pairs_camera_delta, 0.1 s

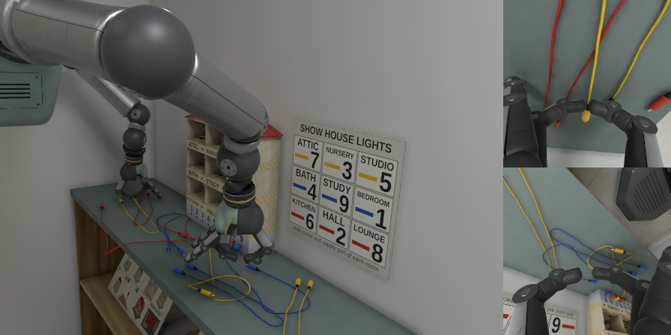R -22 188 911, 1 87 49, -98 -9 17, 12, tips 0 -16 129, 23 101 130, 0 14 131, -23 101 131. L -420 108 1606, -15 87 46, -83 14 -54, 1, tips 0 11 129, 23 -92 138, 0 -8 130, -23 -89 139. Base. Camera 542, 4 -97 -25

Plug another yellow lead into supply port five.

R: position x=+0 y=+0 z=+0 rotation rx=+0.1 ry=+0.0 rz=+0.0 grip=+1 thumb thumb_x=+0 thumb_y=+0 thumb_z=+0 index index_x=+0 index_y=+1 index_z=-1 middle middle_x=+0 middle_y=+0 middle_z=+0 ring ring_x=+0 ring_y=+1 ring_z=-1 | L: position x=+0 y=+0 z=+0 grip=-1 thumb thumb_x=+0 thumb_y=-1 thumb_z=-1 index index_x=+0 index_y=-2 index_z=-2 middle middle_x=+0 middle_y=+3 middle_z=-1 ring ring_x=+0 ring_y=-2 ring_z=+0 | base forward=+0 left=+0 turn_left=+0.0
